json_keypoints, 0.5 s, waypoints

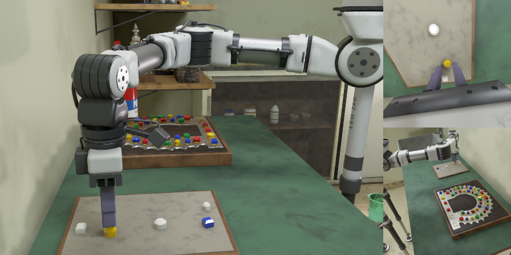R 771 173 53, 0 -1 -100, -1 100 -1, 27. Base. Camera 743 753 364, -17 -94 -28, -98 18 1
{"arm": {"points": [770.5, 173.7, 173.2, 771.1, 149.4, 53.4, 770.5, 196.2, 53.0]}, "base": [0.0, 0.0, 0.000]}

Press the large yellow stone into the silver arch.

{"arm": {"points": [770.7, 173.6, 150.9, 771.2, 149.4, 31.1, 770.6, 196.2, 30.8]}, "base": [-0.5, -0.3, 0.000]}
